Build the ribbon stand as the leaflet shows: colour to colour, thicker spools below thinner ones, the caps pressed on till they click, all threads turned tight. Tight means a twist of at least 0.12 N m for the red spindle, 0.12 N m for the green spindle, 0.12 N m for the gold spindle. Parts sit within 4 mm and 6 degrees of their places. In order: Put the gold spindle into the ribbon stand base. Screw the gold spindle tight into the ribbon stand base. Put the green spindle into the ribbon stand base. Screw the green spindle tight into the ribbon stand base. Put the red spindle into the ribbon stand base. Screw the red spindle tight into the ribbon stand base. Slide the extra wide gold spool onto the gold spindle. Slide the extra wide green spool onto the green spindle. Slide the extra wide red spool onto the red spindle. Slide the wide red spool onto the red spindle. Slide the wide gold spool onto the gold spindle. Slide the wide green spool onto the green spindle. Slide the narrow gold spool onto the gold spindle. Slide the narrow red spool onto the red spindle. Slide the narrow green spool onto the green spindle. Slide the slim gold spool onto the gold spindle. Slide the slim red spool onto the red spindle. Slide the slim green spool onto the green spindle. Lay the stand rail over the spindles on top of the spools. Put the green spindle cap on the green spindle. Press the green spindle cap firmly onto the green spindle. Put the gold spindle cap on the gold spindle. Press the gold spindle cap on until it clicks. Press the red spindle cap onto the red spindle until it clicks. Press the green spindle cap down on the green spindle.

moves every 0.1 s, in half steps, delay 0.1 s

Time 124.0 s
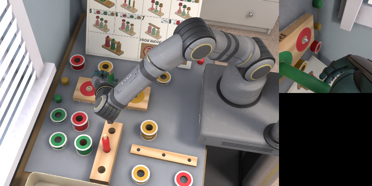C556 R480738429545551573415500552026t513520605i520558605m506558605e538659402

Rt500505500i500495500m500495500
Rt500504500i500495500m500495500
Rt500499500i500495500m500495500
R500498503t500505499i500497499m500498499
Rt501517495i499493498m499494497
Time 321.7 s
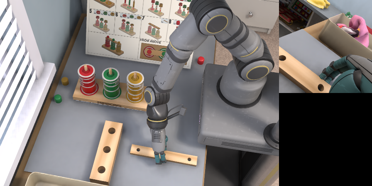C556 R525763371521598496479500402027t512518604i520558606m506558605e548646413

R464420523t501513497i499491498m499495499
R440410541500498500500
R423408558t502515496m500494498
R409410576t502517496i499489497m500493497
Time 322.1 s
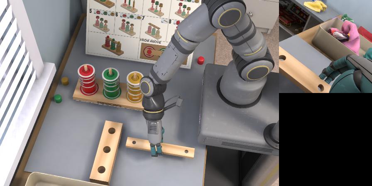C556 R518751375520598496480500402027t512518604i520558606m505558605e556641415

R404414588499498499500t502519495i499488497m500492497
R402420601
R405424609500498500500
R410430615i498489497
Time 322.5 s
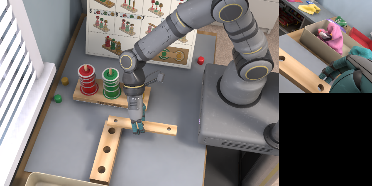C556 R503736389521598496481500402027t512518604i521557606m506558605e555642418

R417434623
R424440627500498500500e456530529
R431446632
R442458626
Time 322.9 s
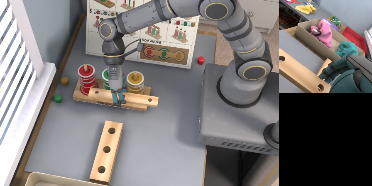C556 R489725409520598496482500402027t512518604i521557606m506558605e548646423

R454470616
R469490594
R480506567500498500500
R490512539t503516496i498490497m499494498
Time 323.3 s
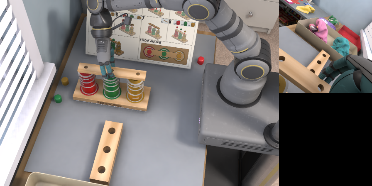C556 R481721427521598496482500402027t512518604i521557606m506558605e542653430

Rt502513497i499492498m499495499
hold
hold
Rt502514497
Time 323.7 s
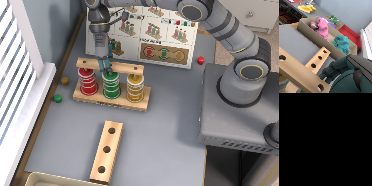C556 R480723430521598496483500401027t512518604i521557606m505558605e541654431

hold
R500500500501502501500
R501502499500506503500
R500508497498506504500
R500514500
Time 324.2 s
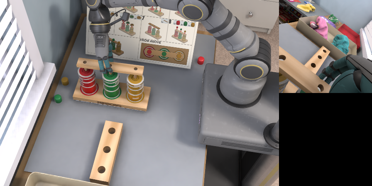C556 R480723430519598496481500402027t512518604i521557606m505558605e542653431

R500520500500502503500
R500528500
R500532500
R500532500
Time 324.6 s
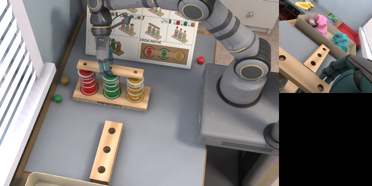C556 R480727430518598495480499402027t512518604i521557606m505558605e541654431

R500524500
hold
R501504501
hold
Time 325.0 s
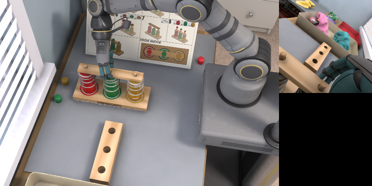C556 R480730430518598495480499402027t512518604i521557606m505558605e540655431

hold
R499502501t501511498i499493498m500496499
Rt500504500i500498500m500499500
Rt500499500i500501500m500501500
R501498501t500499500
R501484501t500498500i500502500m500502500
R501464501500504500500t500498500i500502500m500503500
R499448501499520496500t500495500i500507500m500506500
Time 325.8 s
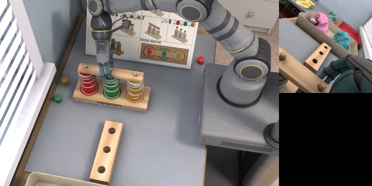C556 R480728430518598496479499402033t512515605i521560606m505561606e541654431

R499442501497538494500t500492500i499511500m500509500
R499440501498556491500t500494500i499509500
R500440500495566491500
R499440499495570491500
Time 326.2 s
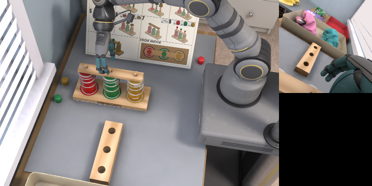C556 R480720430520598491459500409048t512509605i520569606m505569606e545650430

R497440497493570493500t501500500
R497442494492570491500
R497442494490572493500
R495442491490572493500
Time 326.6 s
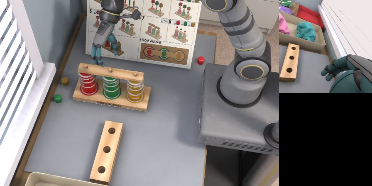C556 R479710429518596479426499433049t513509605i520570606m505569606e554643428

R493444490490572495500
R491446484490570495500
R490448480490570498500
R484454474490572498500
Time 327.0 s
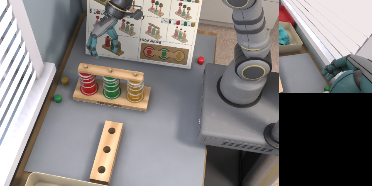C556 R478700426509594466404499473049t513509605i520570606m505569606e568636423

R480462469490572498500
R473474465489572500500
R470488462490570501500
R472498466491560502500
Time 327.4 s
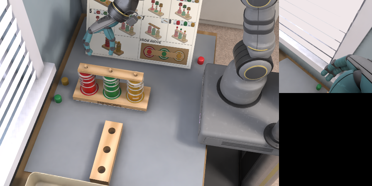C556 R474695420495592460401500514049t513509605i520570606m505569606e576633421

R476506474493548504500
R478510479494540503500
R481514482494538503500
R481514485494536503500
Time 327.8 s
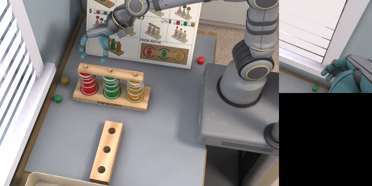C556 R470697416483590460408500539049t513509605i520570606m505569606e577633420

R482516487494536503500
R482518489494536503500
R484520488496536504500
R483522491496536504500
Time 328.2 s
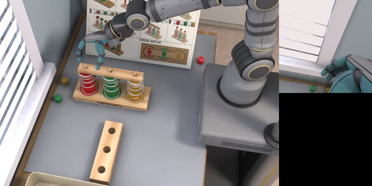C556 R466699414474589462418500557049t513509605i520570606m505569606e576633418

R483522491496536504500
R483522494496536504500
R483524494496540504500
R479530492494548505500
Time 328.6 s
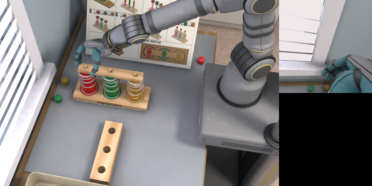C556 R464703412465587466431500573049t513509605i520570606m505569606e573634415

R474538489495560507500e456520446
R469544490495568510500
R469546490498572513500
R471546495498572513500
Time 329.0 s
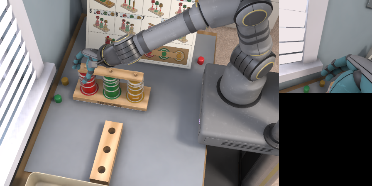C556 R459710411451585479461500592049t513509605i520570606m505569606e564638406

R470548497498572513500
R470550497498572513500
R469552499500572511500
R463564501501562510500
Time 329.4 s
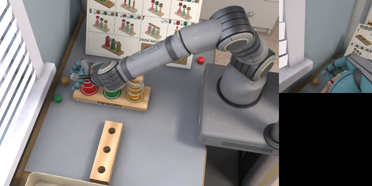C556 R453718411441581501501500600049t513509605i520570606m505569606e553648394

R457576507501550507500
R450592519501530504500
R445600526500514503500
R443604536
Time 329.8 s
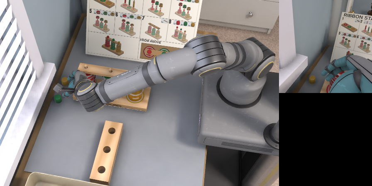C556 R445732413441579515524499597049t513509605i520570606m505569606e540665389

R445602540
R447596546
R451588548
R460572545
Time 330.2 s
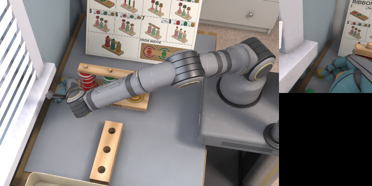C556 R436749420440579515524500597049t513509605i520570606m505569606e531680393

R467556538
R481532526
R489516515
hold
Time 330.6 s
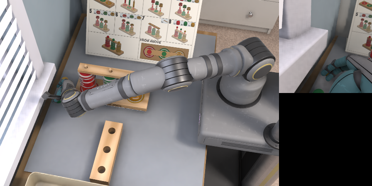C556 R432756424440579515524500597049t513509605i520570606m505569606e527688396

hold
hold
R501516501t500503500i500499500m500497500
R501532501t500508500i500494500m500491500
R501542501t500512500i500490500m500487500
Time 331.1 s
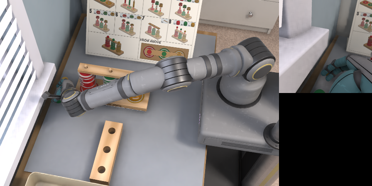C556 R432757425440579515524500597047t513510605i520570606m505568606e527690397

R500538500t500511500i500489500m500487500
R500528500t500511500i500487500m500494500
R501520501t500504499i500492499m500495499
Rt500500499i500497499m500498499
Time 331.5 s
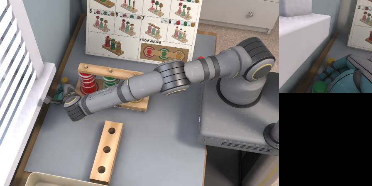C556 R432763425440579515524500597022t513522605i520556606m505556606e526694397

Rt500504498i499498498m500495498
R500504500499502499500t500510498i499496499m500494498
Rt500513497i499495499m500493498
hold
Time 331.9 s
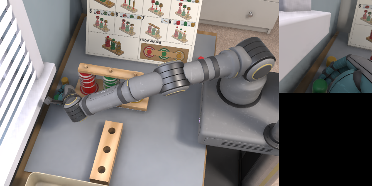C556 R432764425440579515524500597021t514522604i520555605m505555605e526695397

Rt500512497i499494498m499492497
hold
hold
hold
